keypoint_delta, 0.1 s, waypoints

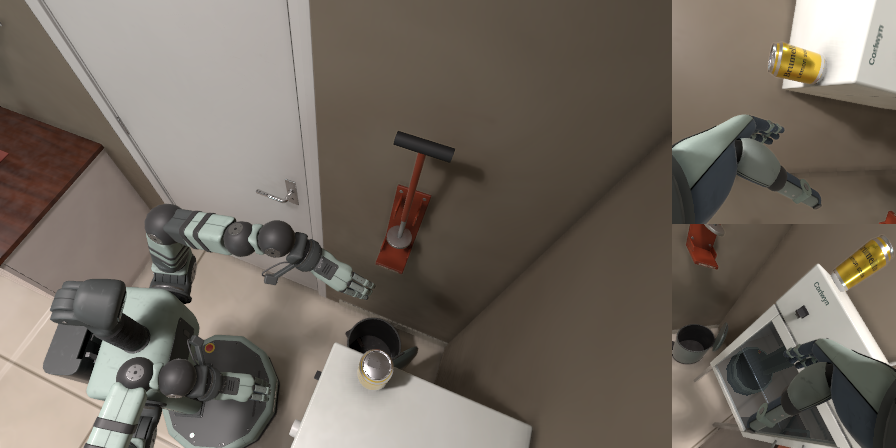R -206 1011 129, 0 100 0, 100 0 -6, 81, tips 13 -10 103, 18 89 104, 3 90 105, -11 90 102. L 28 835 319, 42 88 23, -74 18 65, 81, tips 13 10 103, 18 -89 104, 3 -89 105, -11 -90 102. Camera 2261, 0 88 48, 100 0 0

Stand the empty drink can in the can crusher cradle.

R501500500499499500499499500 L463506478550483510521478484
